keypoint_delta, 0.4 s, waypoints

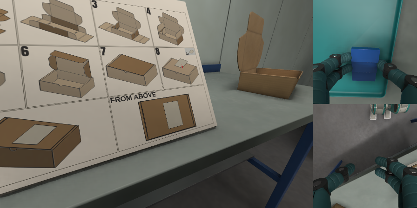R 250 -28 101, 0 100 1, -100 0 6, 36, tips 0 -27 146, 12 26 146, -12 26 147. L -538 125 377, 1 100 -1, -90 0 -44, 43, tips 0 30 145, 12 -30 146, -12 -30 146. Base. Head 4 22. Camera 155, 0 38 93, 100 0 0

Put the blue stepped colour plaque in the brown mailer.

R500501498496499503505499502t500501499i500500500m500500500 L504423491513499507488499494t500487497i500511498m500510498 B500500500 E500499
